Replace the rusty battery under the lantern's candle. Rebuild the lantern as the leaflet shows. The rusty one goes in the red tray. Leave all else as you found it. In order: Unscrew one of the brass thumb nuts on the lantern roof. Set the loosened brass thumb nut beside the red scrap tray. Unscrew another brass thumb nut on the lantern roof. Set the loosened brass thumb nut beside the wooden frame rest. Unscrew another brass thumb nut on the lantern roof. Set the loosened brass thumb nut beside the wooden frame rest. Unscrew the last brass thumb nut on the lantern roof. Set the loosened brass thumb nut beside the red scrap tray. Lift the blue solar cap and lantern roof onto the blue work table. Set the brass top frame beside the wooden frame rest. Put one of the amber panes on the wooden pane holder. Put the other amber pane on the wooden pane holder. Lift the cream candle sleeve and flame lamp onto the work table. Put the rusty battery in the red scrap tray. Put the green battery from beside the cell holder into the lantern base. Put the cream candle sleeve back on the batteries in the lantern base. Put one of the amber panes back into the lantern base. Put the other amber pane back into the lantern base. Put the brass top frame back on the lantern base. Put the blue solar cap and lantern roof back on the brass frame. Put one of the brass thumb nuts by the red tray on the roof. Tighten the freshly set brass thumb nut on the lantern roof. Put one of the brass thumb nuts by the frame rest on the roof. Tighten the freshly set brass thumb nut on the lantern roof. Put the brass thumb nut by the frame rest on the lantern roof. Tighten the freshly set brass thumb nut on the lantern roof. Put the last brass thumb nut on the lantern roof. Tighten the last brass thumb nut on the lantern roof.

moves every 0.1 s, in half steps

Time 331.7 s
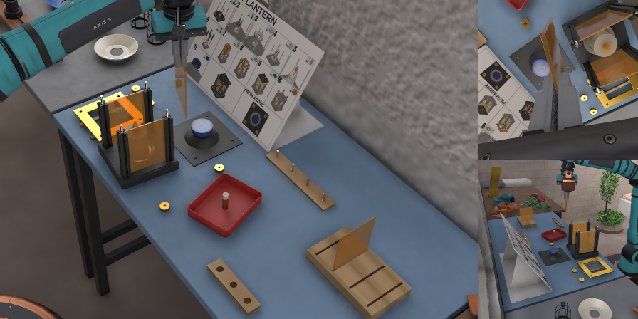C545 R474742568501600500405501469003

R408490567499458502500
R433498548501470503500
R461500525
R483498511502492501500
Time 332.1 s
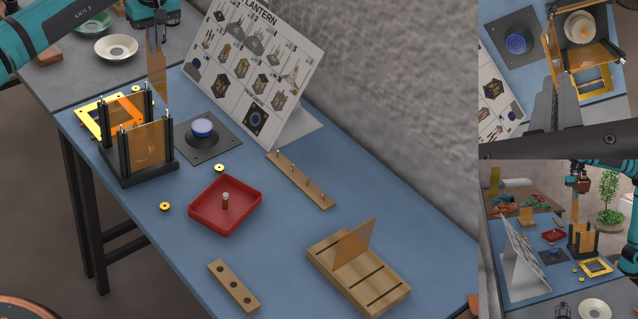C545 R461741577500600500413500450003

hold
hold
R498498499
hold
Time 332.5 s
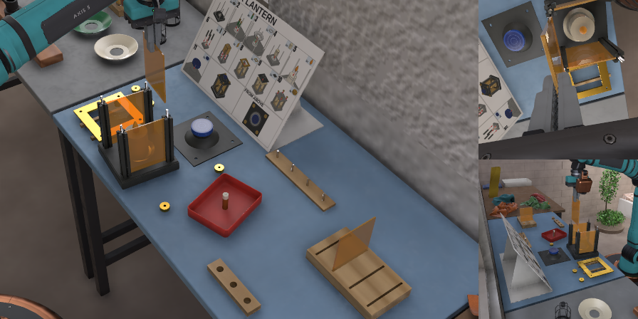C545 R461741578500600500414500449003

R498506499
R498522499
R497538501
R497546501
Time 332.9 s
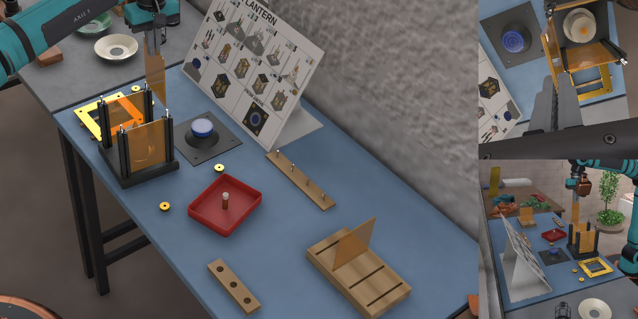C545 R461745578500600500414500449003

R498544499
R498538499
R498526499
hold
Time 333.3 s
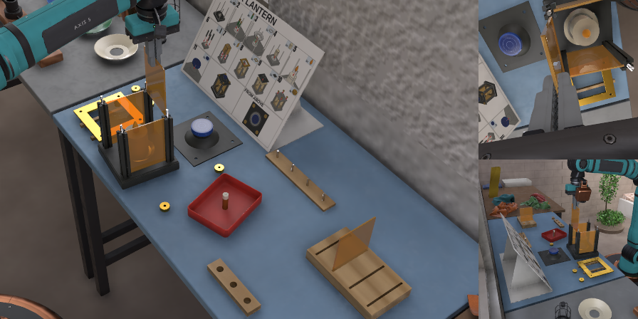C545 R461752578500600500414500449003

hold
R497498498
hold
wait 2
R498512499
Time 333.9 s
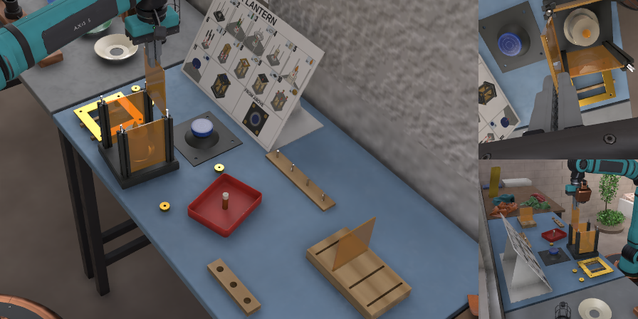C545 R461752578500600500414500449003

R498530499
R498558499
R498578499
R497596498
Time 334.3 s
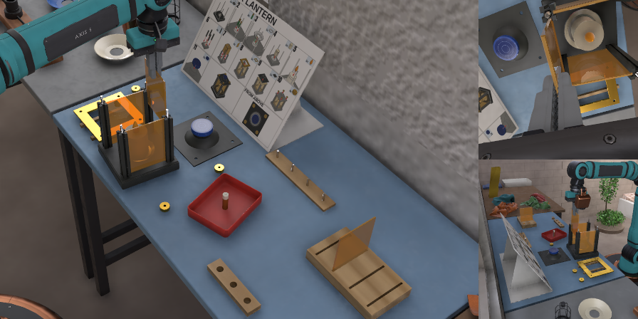C545 R461762578500600500414500449003

R497604498
R497602498
R498596499
R498576499
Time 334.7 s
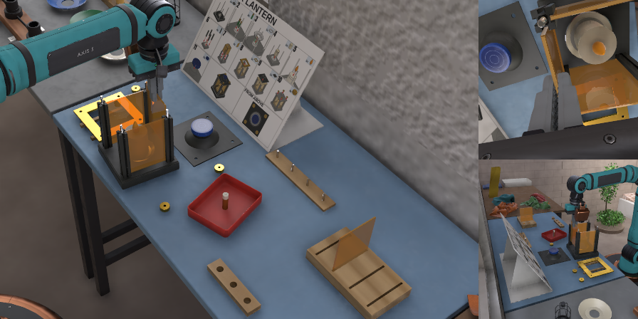C545 R461779578500600500414500449003

R498556499
R498530499
hold
hold
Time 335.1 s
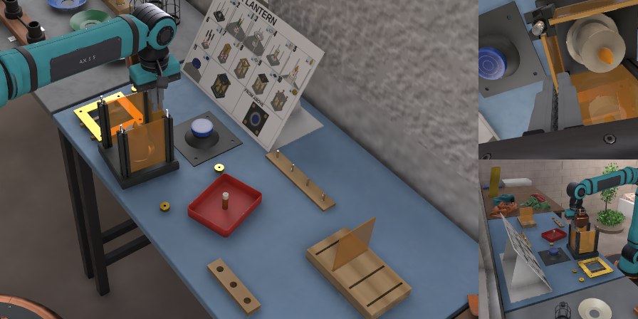C545 R461785578500600500414500449003

hold
hold
R497498498500498500519
hold
hold
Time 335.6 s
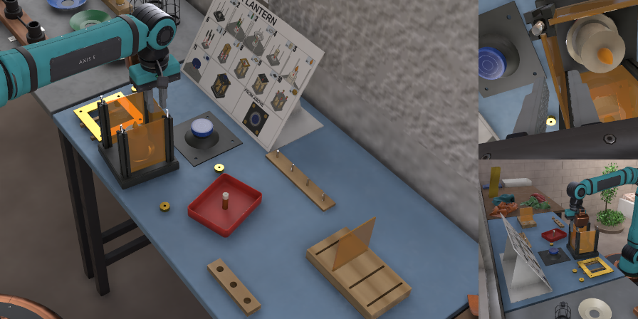C545 R461785578500600500414500449022

hold
R498488499
R498470499
R501448498500502500500
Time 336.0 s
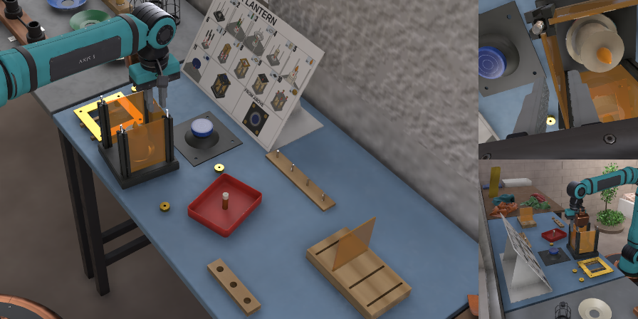C545 R461784578500600500414500449022

R503428495
R517426482500508500500
R538436467500518500500
R566458446500530500500
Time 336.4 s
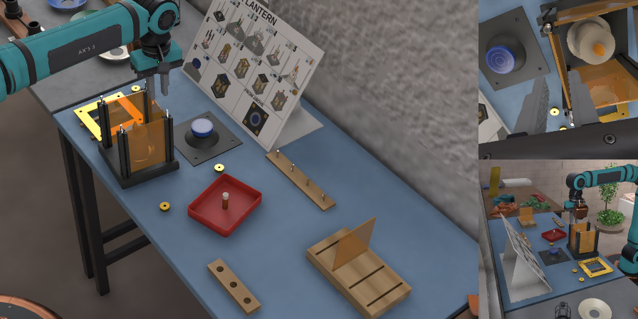C545 R463773576500600500412500452022

R593480426500542500500
R612496412500548500500
R620506403500552500500
R626512400499552497500
